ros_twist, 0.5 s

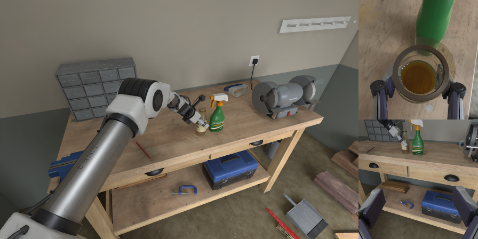R 624 -364 129, 45 89 -7, 90 -44 4, 96. L 823 236 73, 58 -34 -74, -51 -86 0, 57. Camera 136 36 617, 72 35 -60, 43 -90 0

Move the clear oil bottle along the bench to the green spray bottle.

right_twist: {linear: {x: 0.000, y: 0.000, z: 0.000}, angular: {x: 0.00, y: 0.00, z: 0.00}}
right_gripper: {position: 0.096}
left_twist: {linear: {x: 0.001, y: -0.001, z: -0.003}, angular: {x: 0.00, y: 0.00, z: -0.01}}
left_gripper: {position: 0.078}
